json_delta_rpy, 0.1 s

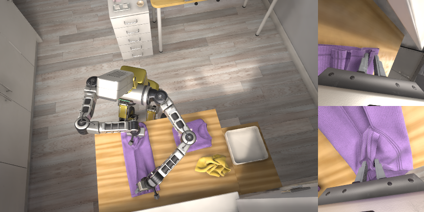R 268 108 39, 0 -1 -100, 18 -98 1, 22. L 602 207 27, 43 -49 -75, 36 -67 65, 17. Base. Camera 616 402 1459, -38 -13 -91, -24 97 -4

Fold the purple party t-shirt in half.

{"right": {"position": {"x": -2.0, "y": 3.9, "z": 0.0}}, "left": {"position": {"x": -2.0, "y": 3.1, "z": 2.4}}}
